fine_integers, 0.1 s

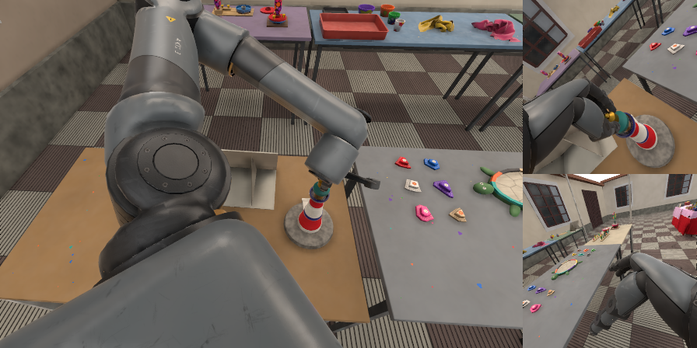R 422 -350 373, 47 58 -67, 81 -58 6, 96, tips 17 -13 122, 29 106 123, 6 107 125, -18 107 121. L 438 280 267, 0 0 -100, -77 -64 0, 17, tips 18 -28 123, 25 -62 125, 6 -62 125, -13 -42 57. Base. Head 56 52. Camera 92 62 776, 34 51 -79, 83 -55 0
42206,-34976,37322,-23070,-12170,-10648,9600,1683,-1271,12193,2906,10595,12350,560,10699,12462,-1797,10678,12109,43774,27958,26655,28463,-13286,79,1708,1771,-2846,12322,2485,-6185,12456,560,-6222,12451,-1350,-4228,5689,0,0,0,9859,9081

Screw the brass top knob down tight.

42206,-34943,37338,-23084,-12172,-10648,9600,1682,-1267,12195,2905,10593,12350,560,10697,12462,-1797,10676,12109,43525,27907,26651,24729,-19356,77,209,1760,-4396,11853,2438,-5565,12262,560,-5420,12143,-1328,-4151,5755,4,0,0,9854,9081
